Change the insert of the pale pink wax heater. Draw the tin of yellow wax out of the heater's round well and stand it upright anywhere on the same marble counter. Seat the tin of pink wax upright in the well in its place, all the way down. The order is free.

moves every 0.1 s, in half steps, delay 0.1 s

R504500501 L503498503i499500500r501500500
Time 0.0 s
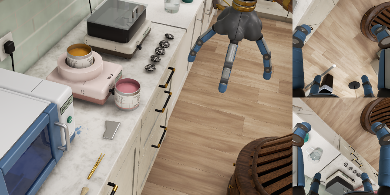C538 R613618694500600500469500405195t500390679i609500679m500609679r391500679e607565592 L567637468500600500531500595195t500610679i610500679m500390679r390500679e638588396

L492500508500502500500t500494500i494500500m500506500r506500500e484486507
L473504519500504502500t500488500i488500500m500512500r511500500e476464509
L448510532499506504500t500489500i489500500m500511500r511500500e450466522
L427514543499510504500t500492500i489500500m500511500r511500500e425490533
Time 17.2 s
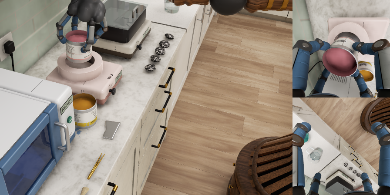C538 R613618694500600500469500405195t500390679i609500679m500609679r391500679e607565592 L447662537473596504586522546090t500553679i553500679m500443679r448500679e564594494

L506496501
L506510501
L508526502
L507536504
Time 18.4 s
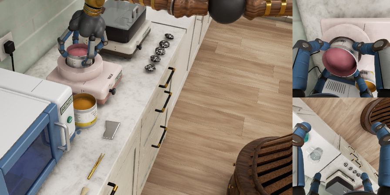C538 R613618694500600500469500405195t500390679i609500679m500609679r391500679e607565592 L447676537473596504586522546090t500552678i553500679m500443679r448500678e565602497

L508500502t500488497i482500495m500518496r517500495
Lt500496499i494500499m500506499r506500499
L506496501t500501500i500501500m500500501r499500500
L506490501t500502500i501501500m500499500
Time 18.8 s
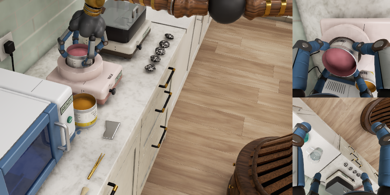C538 R613618694500600500469500405195t500390679i609500679m500609679r391500679e607565592 L447676537473596504586522546093t500553679i554499679m500441680r447499679e565602497

L506476501t500502500i501501500r498501500e499482514
L506458499t500502500i502500500m500499499r498500500e498474510
L508436500t500506500i506500500m500496499r493500500
L515430497t500511500i511500500m500490500r488500500
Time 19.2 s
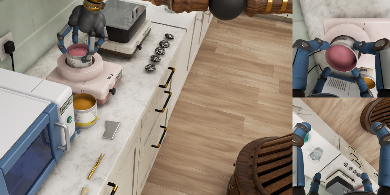C538 R613618694500600500469500405195t500390679i609500679m500609679r391500679e607564592 L447669537473596504586522546098t500557679i557500679m500439679r444500679e564597494

L530440492t500515500i515500500m500486500r484500500
L550460486t500517500i517500500m500483500r483500500
L562472481t500517500i518500500m500483500r482500500
L575478477t500513500i513500500m500488500r486500500e518498416
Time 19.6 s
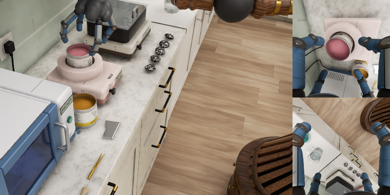C538 R613618694500600500469500405195t500390679i609500679m500609679r391500679e607564592 L456659534472596504586523546138t500578679i577500679m500420679r424500679e567594477

L588484474m500495500e524494411
L596486472
L598486472
L596488472e535502426
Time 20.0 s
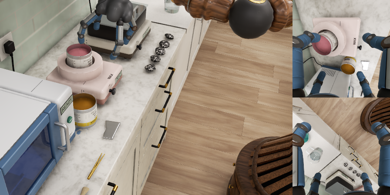C538 R613618694500600500469500405195t500390679i609500679m500609679r391500679e607565592 L476656528471596504586524546150t500585679i584500679m500415679r416500679e574594455

L592490473e535502434
L574492479e527500453
L552494487
L526496495
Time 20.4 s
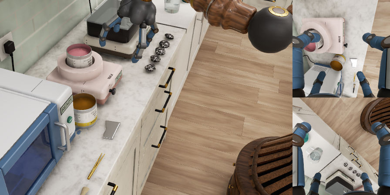C538 R613618694500600500469500405195t500390679i609500679m500609679r391500679e607565592 L492654522472596504586523546150t500585679i584500679m500415679r416500679e581593441

hold
L503498503
hold
hold
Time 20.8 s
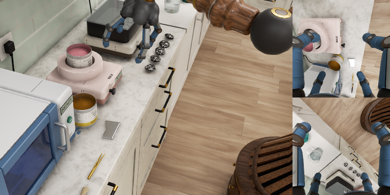C538 R613618694500600500469500405195t500390679i609500679m500609679r391500679e607565592 L493654522473596504586522546150t500585679i584500679m500415679r416500679e581593441

hold
L502498500
hold
hold
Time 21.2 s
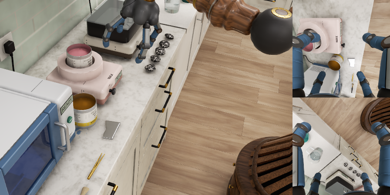C538 R613618694500600500469500405195t500390679i609500679m500609679r391500679e607564592 L492654522473596504586522546150t500585679i584500679m500415679r416500679e581593441

hold
hold
hold
hold
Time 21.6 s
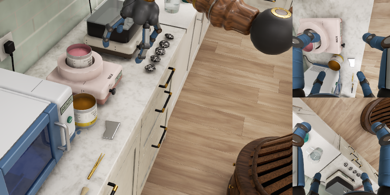C538 R613618694500600500469500405195t500390679i609500679m500609679r391500679e607565592 L492654522473596504586522546150t500585679i584500679m500415679r416500679e581593441

hold
hold
hold
hold
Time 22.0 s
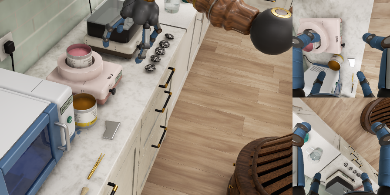C538 R613618694500600500469500405195t500390679i609500679m500609679r391500679e607565592 L492654522473596504586522546150t500585679i584500679m500415679r416500679e581593441

done
